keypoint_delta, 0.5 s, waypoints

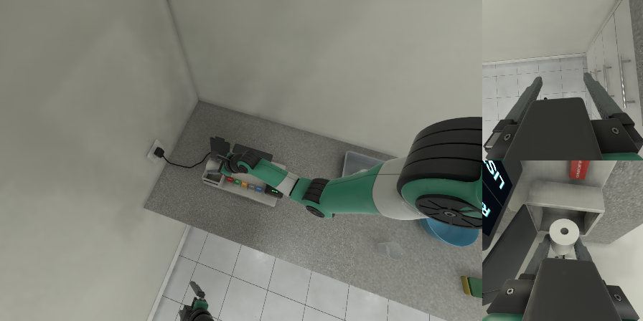R -120 773 275, -60 77 22, -32 2 -95, 43. L -187 814 -203, -45 88 16, 32 0 95, 80. Base. Camera 888, 0 93 36, 100 0 0

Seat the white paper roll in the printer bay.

R499556498498500493503500508 L500500500
